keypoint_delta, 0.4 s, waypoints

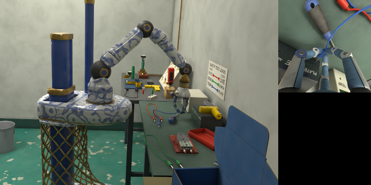R 275 523 1650, -2 100 1, -17 -1 98, 11, tips 0 -15 146, 10 7 145, -11 8 145. Base. Camera 573, 1 25 97, 100 -5 0

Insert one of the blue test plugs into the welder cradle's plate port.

R504504500499500512502500490t500511495i490493494m511492493 B500500500
